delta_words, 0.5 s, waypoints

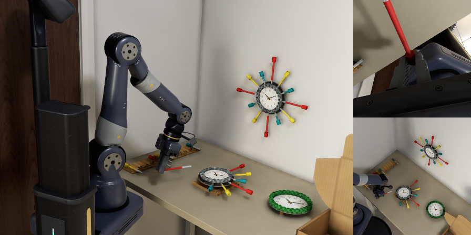R -33 721 1558, -29 95 -12, 40 0 -91, 14. Camera 1607, 1 31 95, 100 -4 0

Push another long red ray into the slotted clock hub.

R right 55 down 15 near 90 ccw 20 close 4
